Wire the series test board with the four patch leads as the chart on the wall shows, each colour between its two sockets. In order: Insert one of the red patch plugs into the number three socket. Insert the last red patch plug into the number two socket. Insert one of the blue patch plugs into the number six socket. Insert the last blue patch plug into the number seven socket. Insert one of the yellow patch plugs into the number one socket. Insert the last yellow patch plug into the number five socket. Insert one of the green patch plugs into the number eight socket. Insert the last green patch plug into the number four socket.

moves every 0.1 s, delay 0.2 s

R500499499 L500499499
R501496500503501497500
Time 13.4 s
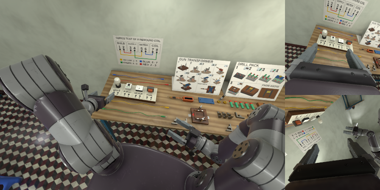C553 R544651318421507561440472425094e597580289 L447634358517549585598493484094e452541292

R503492501507502491500
R504488501511502485500
R505485501514503482500
R507485502515503480500
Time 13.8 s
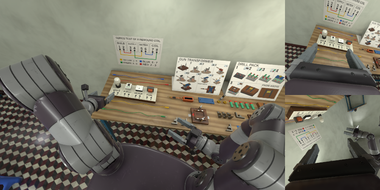C553 R545649318423510563436484425094e596577288 L447634358517549585598493484094e452541291

R508486503514502479500
R508487503513502478500
R509488503513501478500
R511490503513500478500
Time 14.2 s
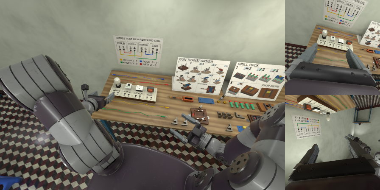C553 R548643319429517568434517427094e591565281 L447634358517549585598493484094e452541292

R512492503512500477500
R512493504511500477500
R512493504510499477500e490483491 Le500500499
R513494504510498477500e495484495 Le500500498
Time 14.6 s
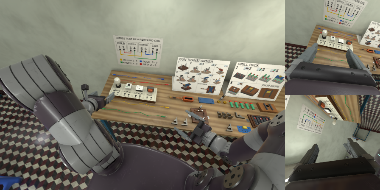C553 R552639321438527574445552435094e584555273 L447634358517549585598493484094e452541292

R515496505509498477500e494487494 Le500500498
R516497505509497476500
R516497504509496476500
R516498504508496476500
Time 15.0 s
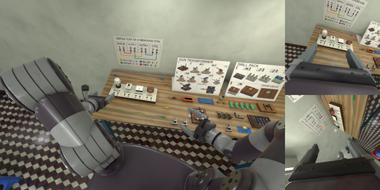C553 R559637323449537578475580445094e580550269 L447635358517549585598493484094e452542291

R516499505507496476500
R517500505507496476500
R518501505507495476500
R518501505506494476500
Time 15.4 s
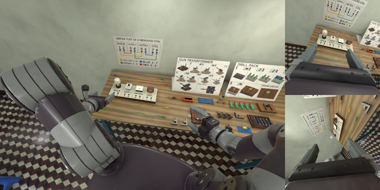C553 R566637326459544580510589456094e575546264 L447635358517549585598493484094e452542291

R518501505505494476500
R517500504505493476500
R516500504505493476500
R516501504504493476500
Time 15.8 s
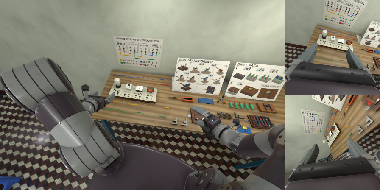C553 R574637328469550581547582467094e572546261 L447635358517549585598493484094e452542291

R516501504504492476500
R515500504504492476500
R514500503503492476500
R512500503502492476500
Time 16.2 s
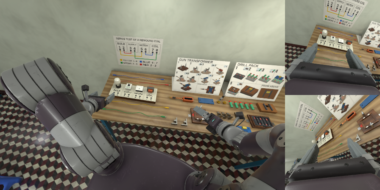C553 R581637330479554581577560480094e571546260 L447635358517549585598493484094e452542291

R511500503501491476500
R510500502501491476500
R509500501500491476500
R507501500499492480500
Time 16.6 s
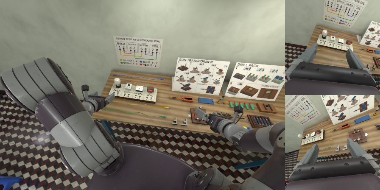C553 R586638331488557581594532492094e570545260 L447635358517549585598493484094e452542291

R505500500499494486500
R503500500500496492500
hold
hold
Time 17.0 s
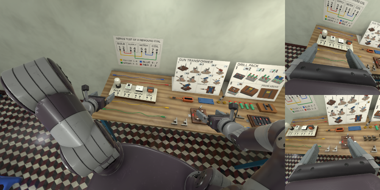C553 R589638332496560580600503503094e568544260 L447635358517549585598493484094e452542291

hold
L499500500
L497501502499497498500
L494503506497493495500
L490505509496489491500
L485506512495485488500
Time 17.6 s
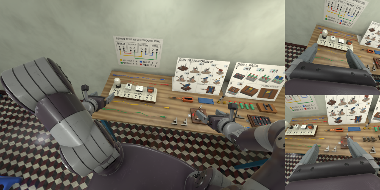C553 R589638332496560580600500505094e569544260 L446635359516550585599491486094e452542292

L482508515493480485500e501502509
Re501498502 L481510518492475481500e503504510
R500499500 L482511519493471477500e503504514
L484512520493466474500e503504517
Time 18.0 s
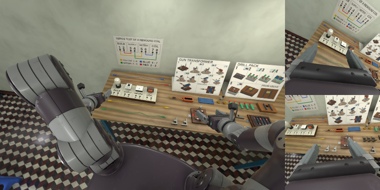C553 R590638332496560580600500505094e569544260 L440638364507554584596473510094e451543296

L487514521493462470500e505505519
L493516520494459466500e507507520
L502518519495455463500e509509520
L513520519496452460500
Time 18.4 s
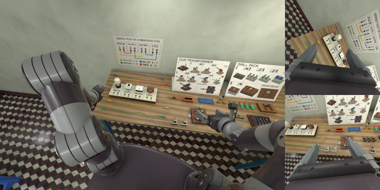C553 R589638332496560580600500505094e569543260 L434644372493562578568446549094e452545303

L525522518496450458500
L538523515495448456500
L552522513494447455500
L565521511493447454500
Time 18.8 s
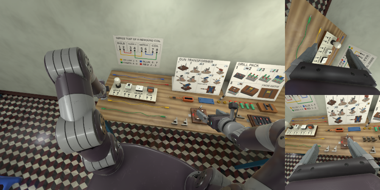C553 R589637332496560580600500505094e569543260 L438653383484576562470436571094e456549314

L578519508490447453500
L589513505487449453500
L597506503484452455500
L600501501481455456500
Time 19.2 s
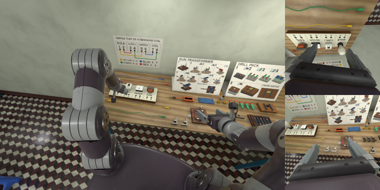C553 R589637332496560580600500505094e568543259 L466664388500589545402492515094e466555323

L600496497477459457500
L597491492475465460500
L592487486474471464500
L585484482473476467500
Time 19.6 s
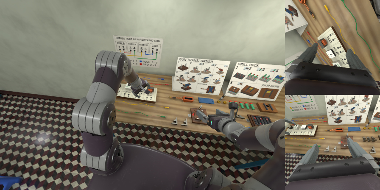C553 R589637332496560580600500505094e568543259 L509666388534589530432546443094e479561328

L576481481473481471500
L565480481474485475500
L553481482477488479500
L542483484481491483500
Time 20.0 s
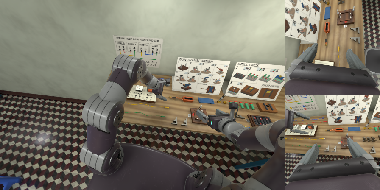C553 R589637332496560580600500505094e568543259 L548660382566573516484534407094e491566330

L531485487485494487500
L521489490489497491500
L510493494494499495500
L502497498
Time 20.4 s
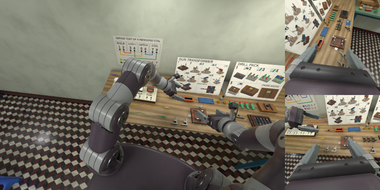C553 R589637332496560580600500505094e568543259 L568653375582557507504505400094e497569330

L499499499
hold
hold
hold
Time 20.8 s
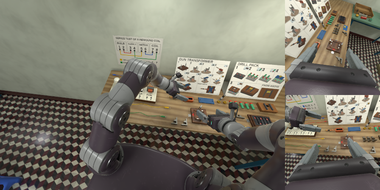C553 R589637332496560580600500505094e568543259 L571651374584554504505500400094e499570330

hold
hold
L498498499
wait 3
B502502500
B509507500
B519514500
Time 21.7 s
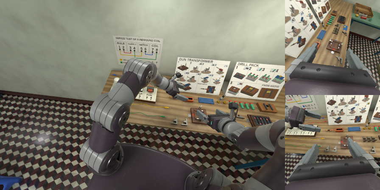C553 R589637332496560580600500505094e568543259 L571651374584554504505500400094e498570330

B529521500
B538527500
B544531500
B548534500
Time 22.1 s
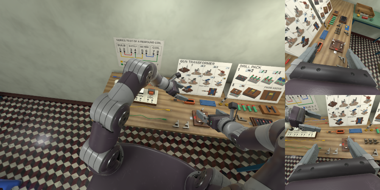C553 R589637333496560580600500505094e566543264 L570651375584554505505500400094e497570335

B550536500
B551537499
B549535500
B544532500
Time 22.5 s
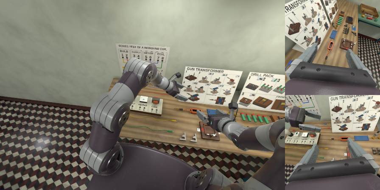C553 R589637332496560580600500505094e568543260 L571651374584554504505500400094e498570330

B538528500
R500499496500500500500 B531522500
B521515500
B511508500
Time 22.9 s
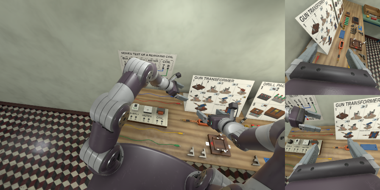C554 R589637331496560580600500505094e568543258 L571651373584554504505499400094e499569329

hold
hold
R501499498
hold
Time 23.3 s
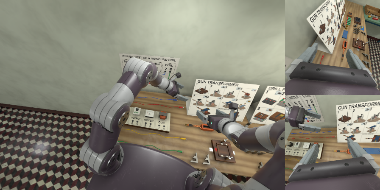C554 R589637331496560580600500505094e568543258 L571651373584554504505500400094e499569329

hold
hold
hold
hold
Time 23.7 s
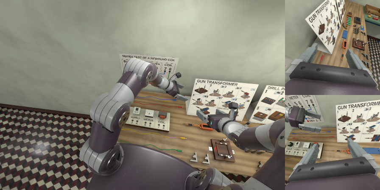C553 R589637332496560580600500505094e568543260 L571651374584554504505500400094e498570330

hold
hold
R499501500 L499501500
R499507500e500508500 L499507500e500508500
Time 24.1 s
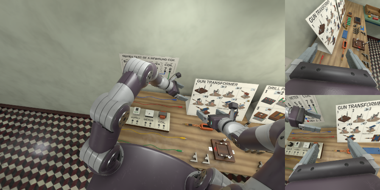C553 R589637332496560580600500505094e568543260 L571651374584554504505500400094e498570330

R499515499e500516499 L499515499e500516500
R499521499e501521501 L499521499e500521500
R499524499e503523503 L499524499e501524501
R499523499e502523502 L499523499e501524501
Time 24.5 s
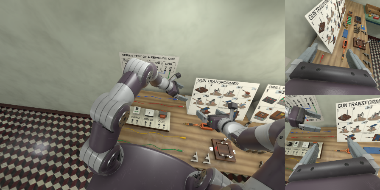C553 R589638332496560580600500505094e568543260 L571652374584554504505500400094e498570330

R500522499e501523500 L500521499e500522500
R499521499e500522500 L499520499e500522500
R499520499e499521500 L499519499e500521500
R499517499e498519498 L499517499e500519500
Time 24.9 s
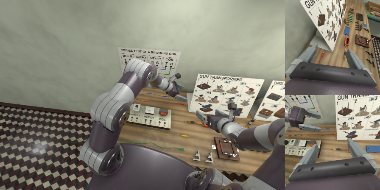C553 R589639332496560580600500505094e569545260 L571653374584554504505500400094e499572331

R499511499e497515496 L499512499e499515498
R499504499
L499500499
hold
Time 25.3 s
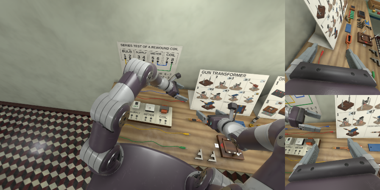C553 R589638332496560580600500505094e568543259 L571652374584554504505500400094e498570330

hold
hold
L506506507500499500460
L514513515500498500460
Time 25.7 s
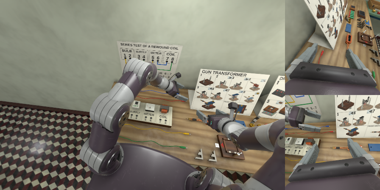C553 R589637332496560580600500505094e568543260 L571651374584554504505500400094e498570330

L519520521500497500462
L521526523500496500500
L517532519501496500500
L511537514501496500500
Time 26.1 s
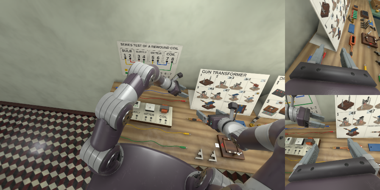C553 R589637332496560580600500505094e568543260 L576657380584554506507499400054e502578334

L506540509501496500500
L504540505501496500500
L502533503
L500522501501498500500
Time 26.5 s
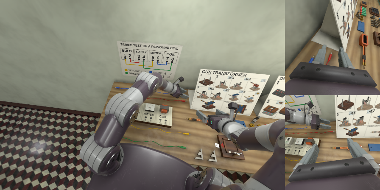C553 R589638332496560580600500505094e568543259 L582671386583555509512499401041e507594338

L499511500
L499503499500499500500
hold
hold
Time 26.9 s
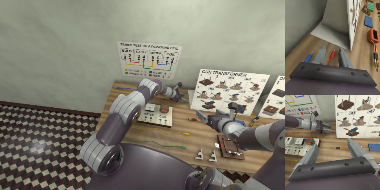C553 R589638332496560580600500505094e568543259 L583684387583555512515500401041e508604339

L499499500500500500482
L499501499
L499503497
L500504497
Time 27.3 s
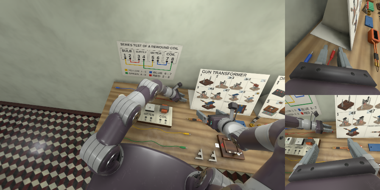C553 R589638332496560580600500505094e568543259 L583684388582555513515500401033e508604339

L500504497
L499504498
L499504499
L499504499
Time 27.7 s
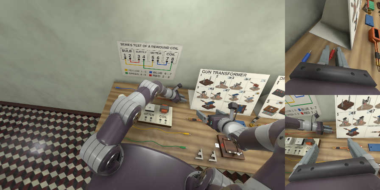C553 R589638332496560580600500505094e568543259 L583686387582555513515500401023e508605338

L499505499
L499505499
L499504499
L499505499
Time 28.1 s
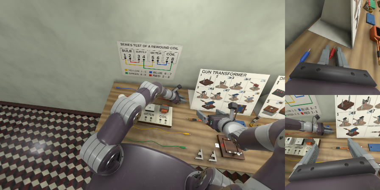C553 R589638332496560580600500505094e568543259 L583689386582555513515500401023e508608338

L499499499
hold
hold
hold
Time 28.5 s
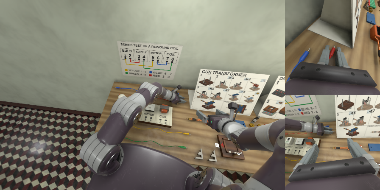C553 R589638332496560580600500505094e568543260 L583690387583555513515500401023e508609339

hold
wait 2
L499499500501500500477
hold
hold
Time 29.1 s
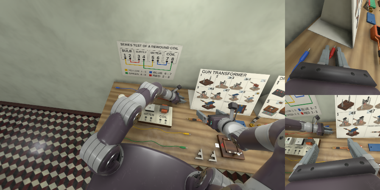C553 R589638332496560580600500505094e568543259 L583690386582555513515500401023e508609338

hold
hold
hold
L499498499
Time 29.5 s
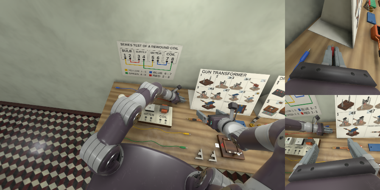C553 R589638332496560580600500505094e568543260 L583690387582555513515501401011e508609338

L499495499
L500490499
L500482500
L499477500
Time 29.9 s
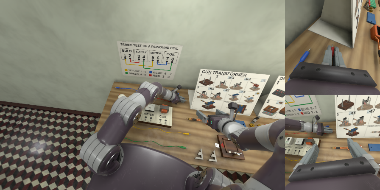C553 R589638332496560580600500505094e568543259 L583689386582555513515501401011e508608338

L499478499
L499482499
L500489499
hold
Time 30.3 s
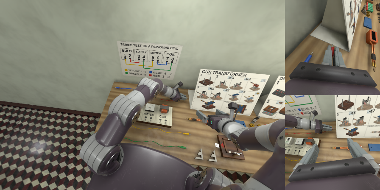C553 R589638332496560580600500505094e568543260 L583681387582555513516501401011e508600338

hold
hold
L494489499505500504500
L489479498512501509500
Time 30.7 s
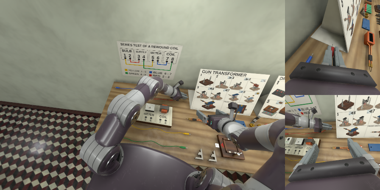C553 R589638332496560580600500505094e568543259 L583678386582555513515501401011e508598337

L484472495516502513500
L480469494517502516500
L475470492517503519500
L471473491516505521500
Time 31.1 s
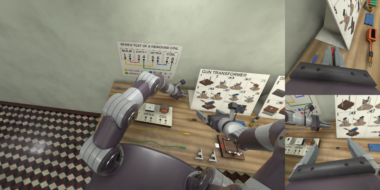C553 R589638332496560580600500505094e568543259 L579671386576561521514517402011e507586333

L466476489515506522500
L462479486513507522500
L457483484511508522500
L452486482510509523500
